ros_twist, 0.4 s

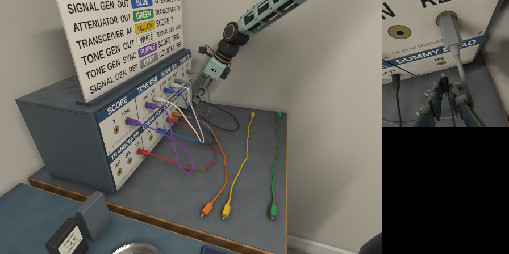R 744 -207 68, 47 15 -87, 31 -95 1, 14. Camera 235 477 440, 54 -67 -51, -79 -62 -3

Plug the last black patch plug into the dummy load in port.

twist: {linear: {x: 0.004, y: -0.001, z: -0.003}, angular: {x: 0.00, y: 0.00, z: 0.00}}
gripper: {position: 0.001}
